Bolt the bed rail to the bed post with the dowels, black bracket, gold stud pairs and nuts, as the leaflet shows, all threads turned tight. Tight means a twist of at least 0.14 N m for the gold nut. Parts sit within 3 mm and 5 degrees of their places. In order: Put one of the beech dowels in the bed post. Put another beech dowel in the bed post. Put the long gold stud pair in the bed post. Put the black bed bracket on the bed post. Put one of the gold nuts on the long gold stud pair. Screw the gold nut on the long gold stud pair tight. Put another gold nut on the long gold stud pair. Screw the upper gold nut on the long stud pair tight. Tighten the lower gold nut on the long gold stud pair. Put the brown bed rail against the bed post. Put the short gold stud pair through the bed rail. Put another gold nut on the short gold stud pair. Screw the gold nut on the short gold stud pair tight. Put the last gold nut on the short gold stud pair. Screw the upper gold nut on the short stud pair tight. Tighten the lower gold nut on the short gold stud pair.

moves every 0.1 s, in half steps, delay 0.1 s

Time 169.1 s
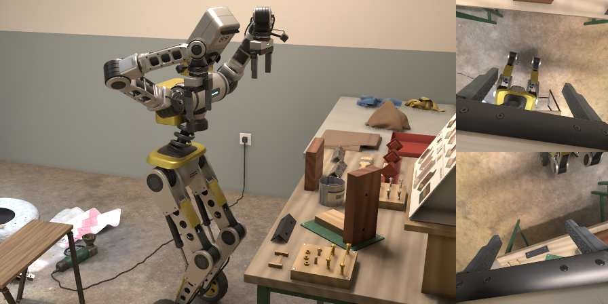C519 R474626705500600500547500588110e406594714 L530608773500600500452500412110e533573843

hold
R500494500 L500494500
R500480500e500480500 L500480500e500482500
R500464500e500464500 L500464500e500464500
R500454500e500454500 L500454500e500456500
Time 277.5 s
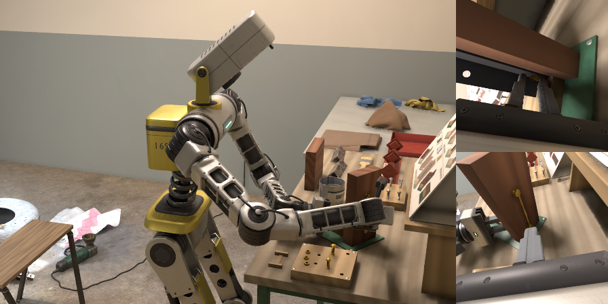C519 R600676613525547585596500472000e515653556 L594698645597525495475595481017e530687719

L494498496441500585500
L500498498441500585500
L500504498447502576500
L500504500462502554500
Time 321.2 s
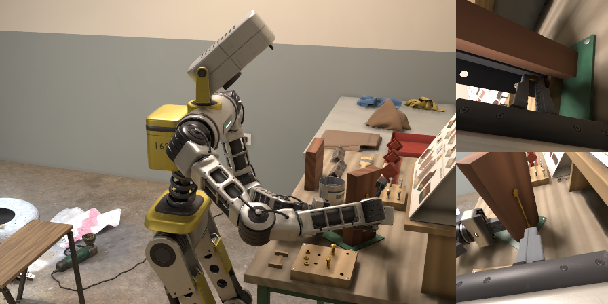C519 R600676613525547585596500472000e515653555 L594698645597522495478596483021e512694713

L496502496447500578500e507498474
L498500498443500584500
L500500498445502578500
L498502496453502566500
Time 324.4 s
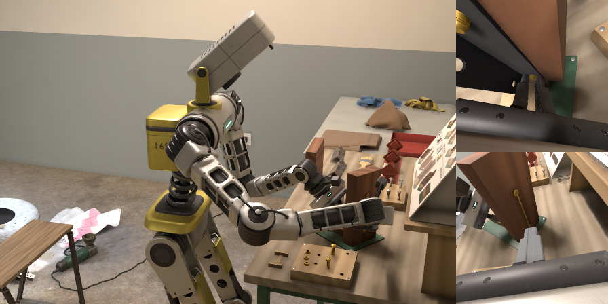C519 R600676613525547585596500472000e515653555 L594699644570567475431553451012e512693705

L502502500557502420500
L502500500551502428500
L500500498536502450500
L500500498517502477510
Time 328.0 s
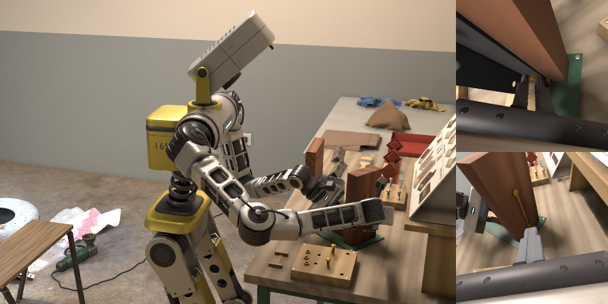C519 R600676613525547585596500472000e515653555 L594699645574564478435559453012e511694707

L502502500547500434500
L500502498536502448500
hold
hold
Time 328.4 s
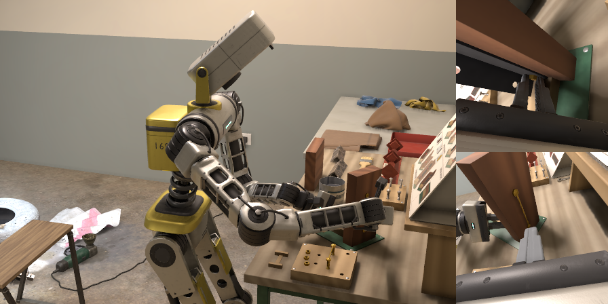C519 R600676613525547585596500472000e515653555 L594698645591541491458585469012e509694710

L500502498502502500500
hold
L500502498504502496500
L500502500519502475500
L500502500532502455500
L500502498527502465500
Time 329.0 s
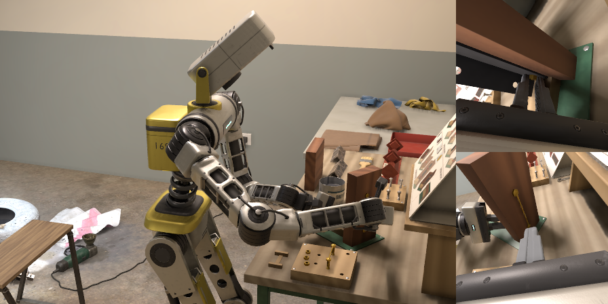C519 R600676613525547585596500472000e515653555 L594698645594535492465590474012e509694711

L500502498508500494510
L498504498481500531505
L496504496459500562500e497500480
L494502494449500576500
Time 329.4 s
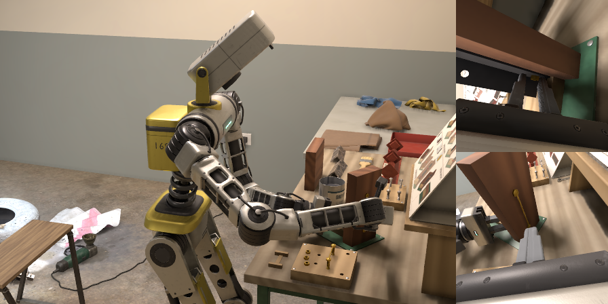C519 R600676613525547585596500472000e515653555 L594698645596529494470593479016e509694711

L492502492445500580500
L496504496445500578500
L500506498449500572500
L498506496468500545500
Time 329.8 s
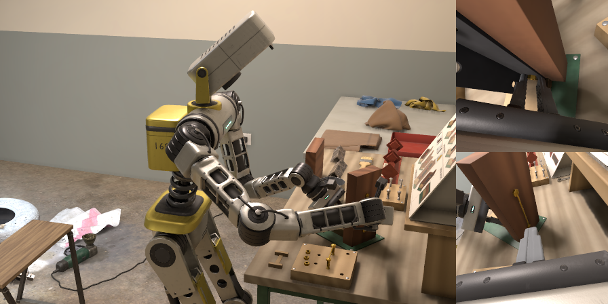C519 R600676613525547585596500472000e515653555 L594698644566570474429549450017e512693704

L498506496489500516490
hold
L496504494500502500500
hold
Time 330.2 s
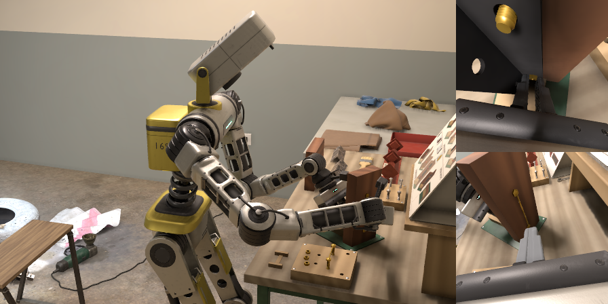C519 R600676613525547585596500472000e515653555 L594699644552577463421526444012e514692701

L496504496504502494500
L498504498523500469500
L500504498540502444500
L500502498530502457500
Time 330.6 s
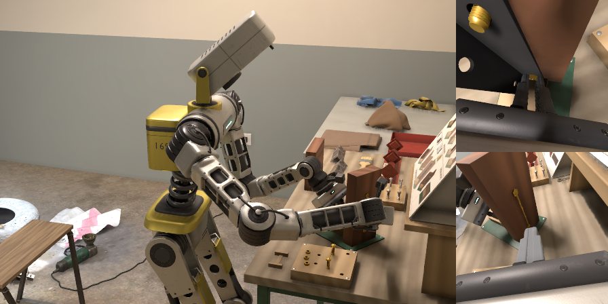C519 R600676613525547585596500472000e515653555 L594699645563572471427543447012e513693703

L498502496513504483500
hold
hold
L500504500526500463500
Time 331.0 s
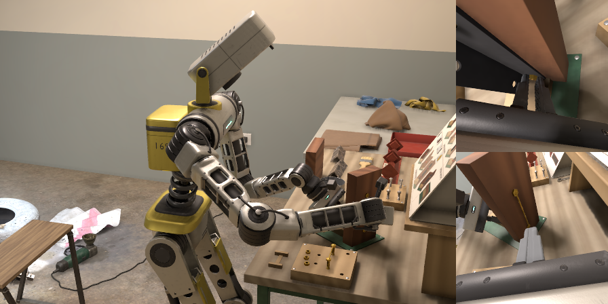C519 R600676613525547585596500472000e515653555 L594699645572566477433556452012e511694705

L500502500547502434500
L500502498538504448500
hold
L498504496
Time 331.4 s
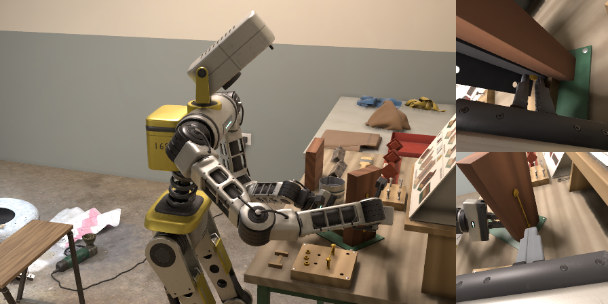C519 R600676613525547585596500472000e515653555 L594698645589544489455583468012e508694709

hold
L498504496502502500510
L496502496496502506505e512496505
L494506494491502516500
L500504496489502520500
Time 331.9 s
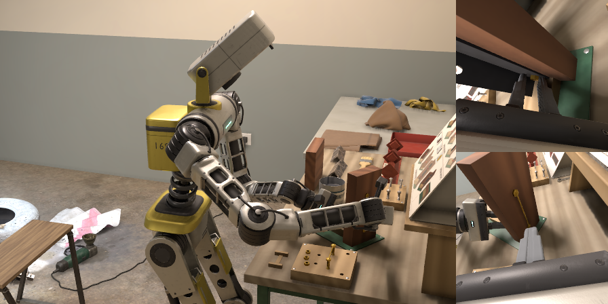C519 R600676613525547585596499472000e515653555 L594698645588545488454582467016e509694709

L500506496487502521500
L498506496491502512500
hold
hold
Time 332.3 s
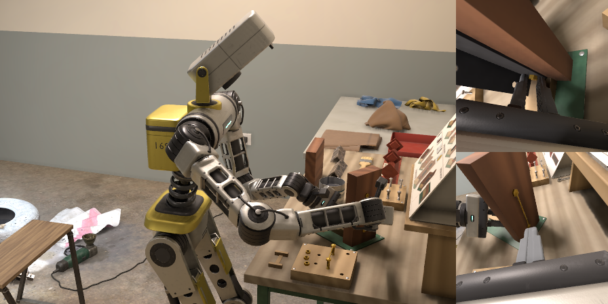C519 R600676613525547585596500472000e515653556 L594699645582555484444573461016e510694709

L498504498500500502490
hold
L500504498
hold
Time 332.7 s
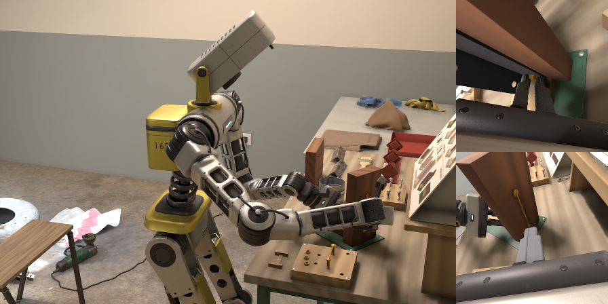C519 R600676613525547585596500472000e515653555 L594699645582555484443572460012e510694709

hold
hold
L502506500525500465500
L502504500545500436500
L500502498536502450500
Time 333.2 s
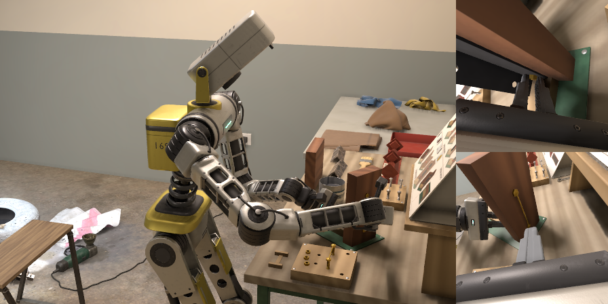C519 R600676613525547585596500472000e515653555 L594698645590542490457585468012e509694709

L500504498515504481500
hold
hold
L500504498512502490500
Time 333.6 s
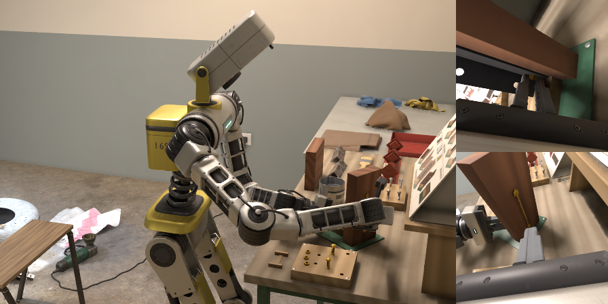C519 R600676613525547585596500472000e515653555 L594698645595530493470593478012e509694711

L500504498517502479500
L500504496515502483500
L500504496504502498510e508500504
L498504496483500531504e502500494
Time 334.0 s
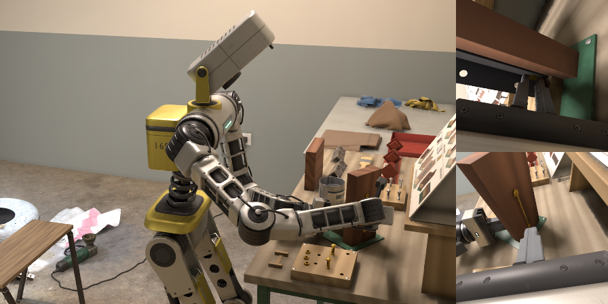C519 R600676613525547585596500472000e515653555 L594698645598521495478596484012e509694712

L494506494463500562500
L492504492449502574500
L490502490443502578500
L496504494445500578500
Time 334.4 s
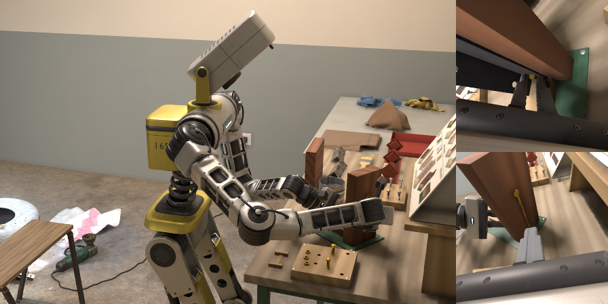C519 R600676613525547585596500472000e515653555 L594699645581557484442571459016e510694708

L498508496449500574500
L498510496468500547500
L498510496489500516491
hold
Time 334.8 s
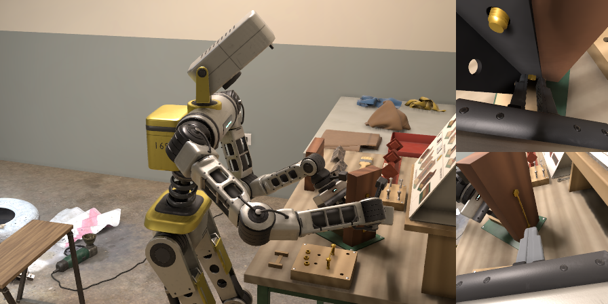C519 R600676613525547585596500472000e515653555 L594699644552577463421527445016e514692702

hold
hold
L496508494504502496500
L498508496523502471500
L500508498542502446500
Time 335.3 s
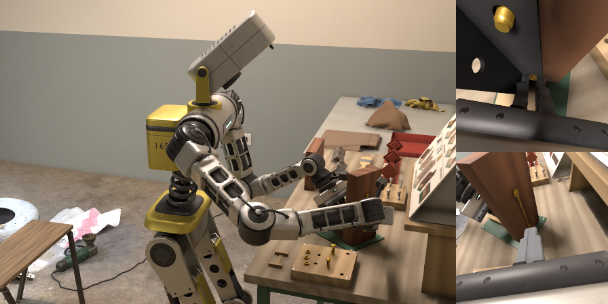C519 R600676613525547585596500472000e515653555 L594699644553576464422528444012e514692702

L498506496532504457500
L498506496513504481500
hold
L506516496
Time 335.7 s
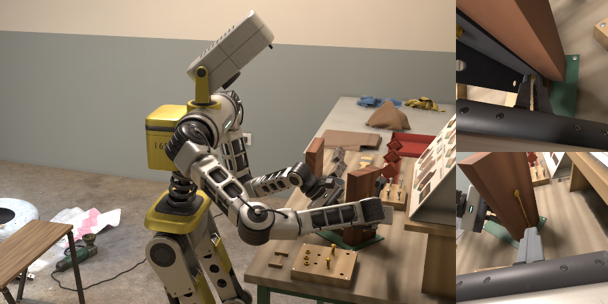C519 R599676613525547585596499472000e515653555 L593697645573564477434558453005e510693706

hold
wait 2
L502502500500500500500
hold
hold
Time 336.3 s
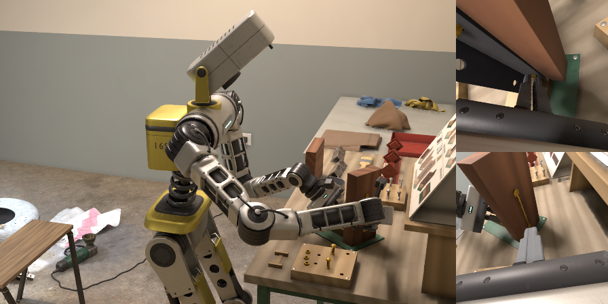C519 R600676613525547585596500472000e515653555 L593697645573564477434558453005e510694706

hold
hold
L504502498500500500512
hold
hold
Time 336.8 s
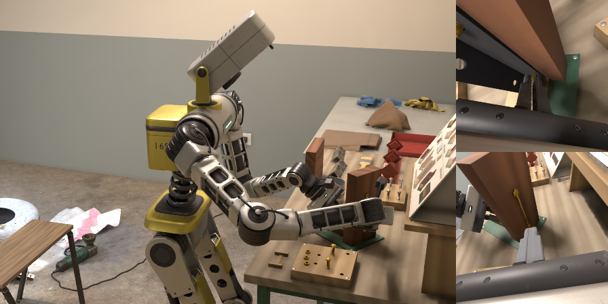C519 R600676613525547585596500472000e515653555 L593697645573565477434558452005e510694706

hold
hold
hold
L502504498519500475500
